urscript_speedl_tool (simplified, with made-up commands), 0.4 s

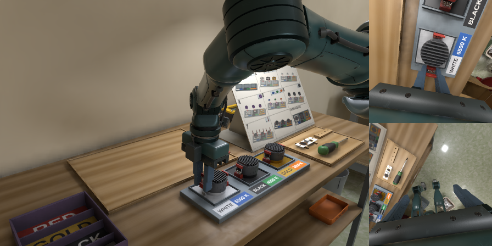R 714 136 836, 0 100 0, 100 0 -8, 110. L 50 390 597, 0 100 1, 64 1 -77, 21. Base. Camera 447, 1 37 93, 100 -1 0

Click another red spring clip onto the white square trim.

right: speedl(in_tool([0.000, 0.000, 0.000, 0.00, 0.00, 0.00]), a=5)
right: rq_move(0)
left: speedl(in_tool([0.003, 0.000, 0.019, 0.00, -0.01, 0.00]), a=5)
left: rq_move(255)
set_base([0.000, 0.000, 0.000])
